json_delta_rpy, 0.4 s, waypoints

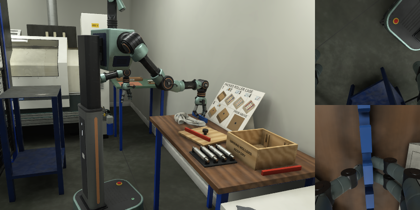R 601 -286 22, 0 0 -100, 97 -24 0, 5, tips 0 -11 144, 12 11 146, -12 11 146. L 303 300 56, 0 0 -100, -81 -59 0, 126, tips 0 75 145, 12 -74 147, -12 -74 147. Base. Camera -615 -1512 525, 55 80 -24, 83 -56 3

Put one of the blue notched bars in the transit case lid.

{"right": {"position": {"x": -16.8, "y": -24.9, "z": 40.0}, "rotation": {"roll": -0.3, "pitch": 0.0, "yaw": -0.3}, "grip": 0.00, "thumb": {"thumb_x": 0.0, "thumb_y": 29.2, "thumb_z": -18.3}, "index": {"index_x": 0.0, "index_y": -23.5, "index_z": -12.4}, "middle": {"middle_x": 0.0, "middle_y": -24.5, "middle_z": -12.4}}, "left": {"position": {"x": 1.1, "y": 1.7, "z": -30.0}, "rotation": {"roll": -0.1, "pitch": 0.0, "yaw": 0.8}}, "base": {"forward": -0.3, "left": 0.2, "turn_left": 0.0}}
